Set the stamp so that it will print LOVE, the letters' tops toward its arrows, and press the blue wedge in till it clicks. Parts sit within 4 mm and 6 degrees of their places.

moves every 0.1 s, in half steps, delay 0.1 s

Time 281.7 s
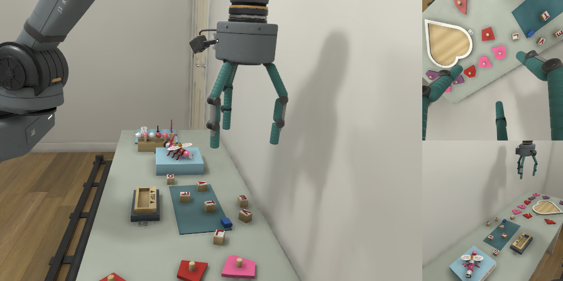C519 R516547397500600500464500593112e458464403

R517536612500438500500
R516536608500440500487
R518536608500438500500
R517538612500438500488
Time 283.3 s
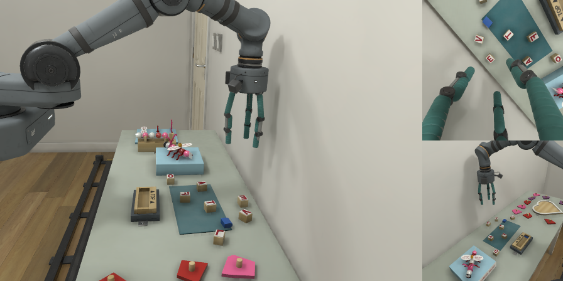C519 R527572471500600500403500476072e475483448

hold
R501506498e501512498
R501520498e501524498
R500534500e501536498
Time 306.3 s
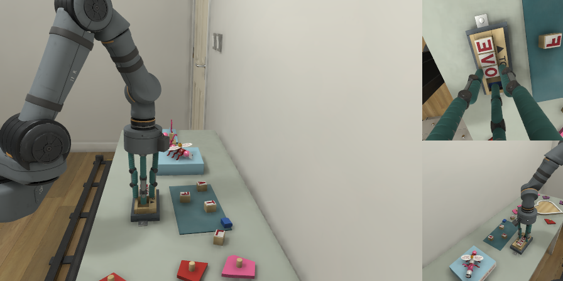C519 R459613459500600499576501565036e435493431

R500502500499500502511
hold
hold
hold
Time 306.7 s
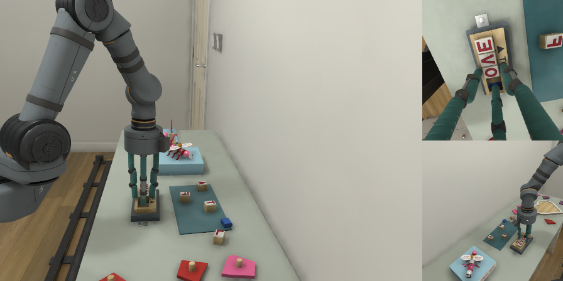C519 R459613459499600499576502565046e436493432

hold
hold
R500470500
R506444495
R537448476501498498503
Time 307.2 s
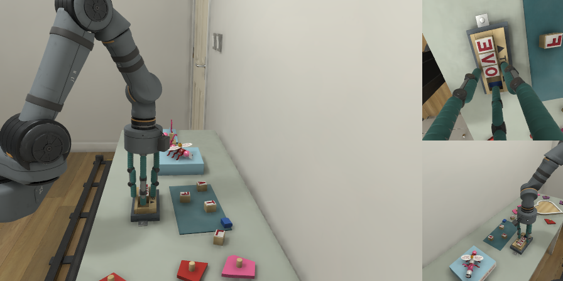C519 R459611459499600499576502565047e435492430

R571468455500496500508
R596488440500494500500
R602504436500492500510
R603508432500490500500
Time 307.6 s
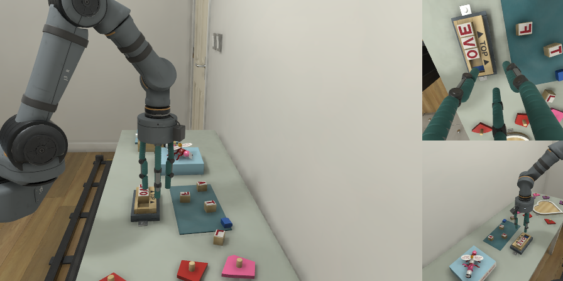C519 R472603450499600499575501567055e437491423

R603508432501488498510
R603508432501488498500
R600510435501490498506
R589522444501492498500
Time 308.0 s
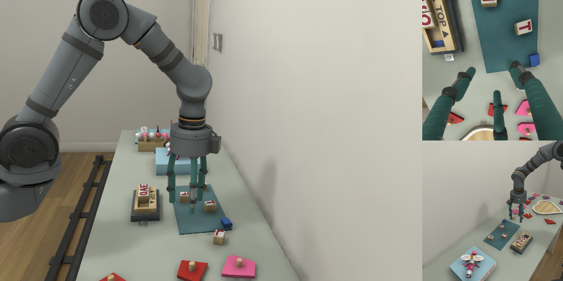C519 R494605436498600500569501573068e450497418

R568530457499494497500
R537522476
R513508493499498496500
hold
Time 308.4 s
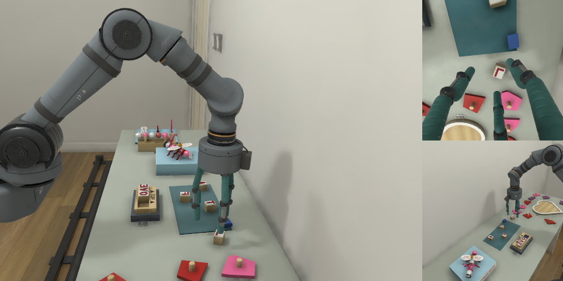C519 R509610426498600500566501575072e461505415

hold
hold
hold
R499500502
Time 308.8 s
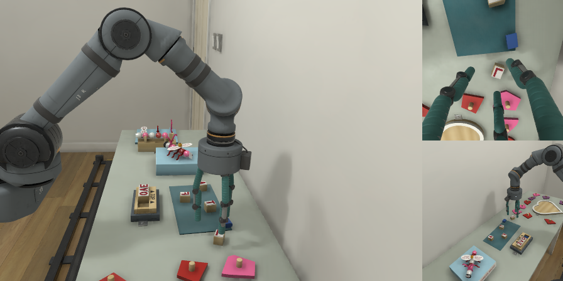C519 R509610426500600500565500576072e460504415

R499500504
hold
hold
hold
R501514496500504500482
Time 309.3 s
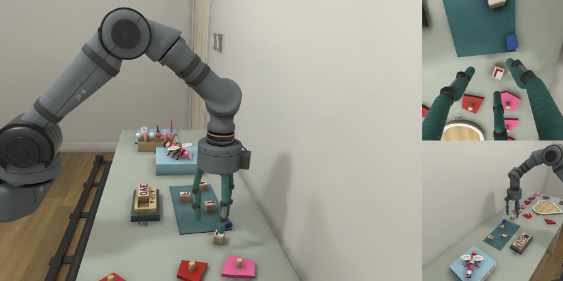C519 R509610427500600500565500576072e460504415

R502528494500506500500
R501532496
R501526498500502500500
R498524499
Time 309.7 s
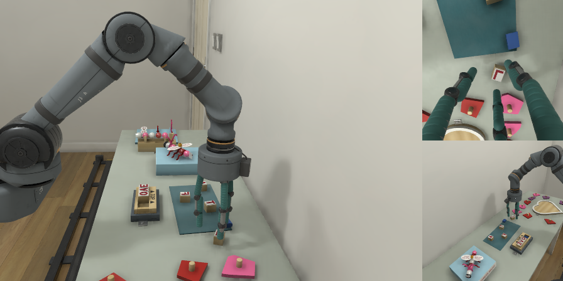C519 R509614426500600500567500574059e462506415

R498522499
R500514500
hold
R500500500
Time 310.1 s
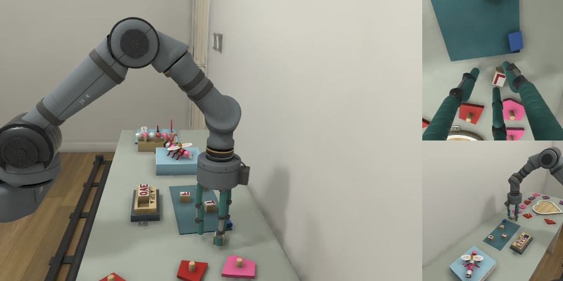C519 R509619426500600500568500574054e464508416

R498500499500500500479
R500500500
hold
hold
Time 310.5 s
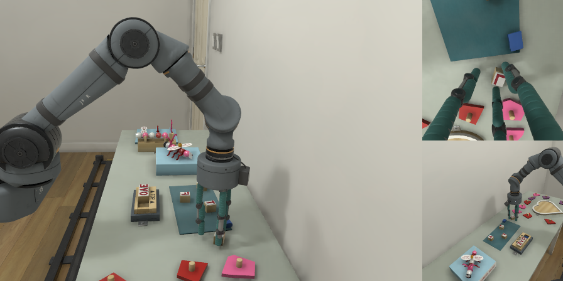C519 R509619426500600500568500574047e464508416

hold
hold
hold
hold
R500470500
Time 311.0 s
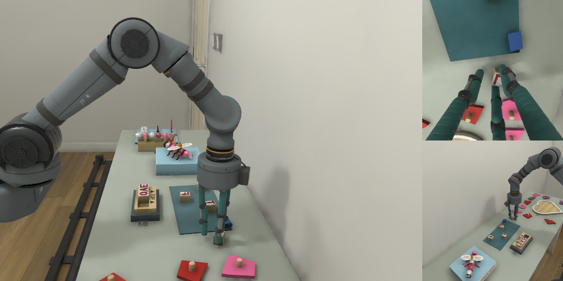C519 R509619426500600500568500574036e464508416

R497442501
R477430512500498500500
R455434524499492502500e446462500
R442452532499470502500
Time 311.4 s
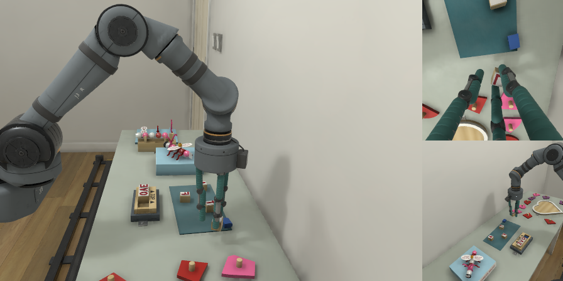C519 R506607428500600500567499574036e459503415

R440474531499448502500
R444492531499436502500
R447498527499432502500
R448500526501434503500
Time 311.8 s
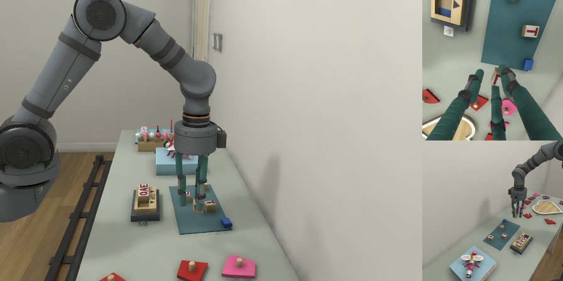C519 R493602434500600499533500594036e448496416

R447502527501434503500
R447502527499434502500
R449500528499434502500
R449500528499434502500
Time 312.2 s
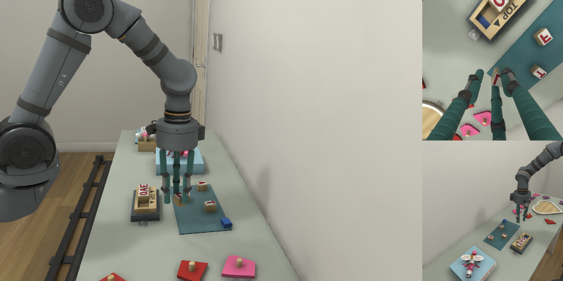C519 R482602440500600499484501599036e441494418

R450500526502432501500
R450500526502432501500
R448500526499434502500
R449500528499434502500
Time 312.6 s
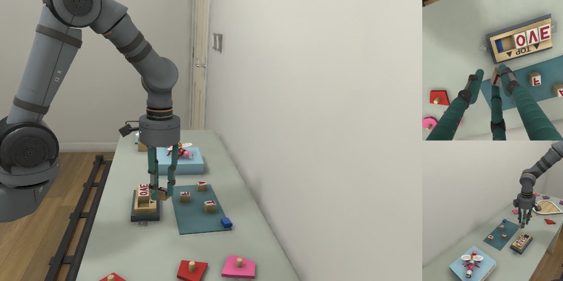C519 R471602446501600500438501578036e435491419

R449502528499436502500
R457512524499444502500
R467520517499456502500
R482516509501476503500
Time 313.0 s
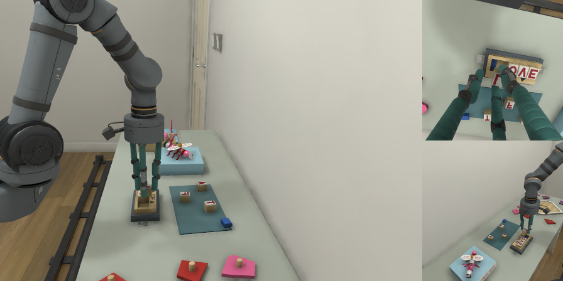C519 R461604451501600499410501543036e430490421

R493506502
R498500499
hold
R500502500
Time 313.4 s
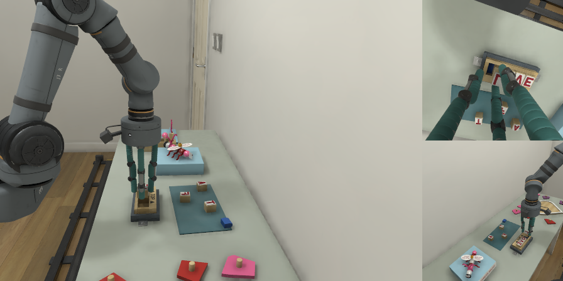C519 R459605452500600500407500537036e430490422

R500514500500498500500
R500526500501498498500
R500528500
R500522500
